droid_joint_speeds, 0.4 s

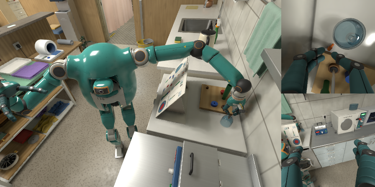R joints 28 55 47 131 -69 93 -87, 330 -278 372, 54 76 -37, 80 -60 -6, 126, tips 0 -75 146, 12 74 147, -12 74 147. L joints 54 99 -76 64 -73 65 -128, 331 736 43, -2 15 -99, -26 -95 -14, 15, tips 0 17 145, 12 -16 147, -12 -16 147. Torso joints 479. Base. Camera 791 148 777, -71 6 -70, 15 99 -7

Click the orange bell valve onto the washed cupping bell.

[0.00, 0.00, 0.00, 0.00, 0.00, 0.00, 0.00, 0.00, 0.000, 0.000, 0.000, 0.000, 0.000, 0.000, 0.000, 0.000, 0.000, 0.01, -0.06, 0.01, -0.13, 0.05, 0.08, -0.09, 0.88, 0.000, 0.000, 0.000, 0.000, 0.000, 0.000, 0.000, 0.000, 0.000, 0.000, 0.000, 0.000, 0.000]
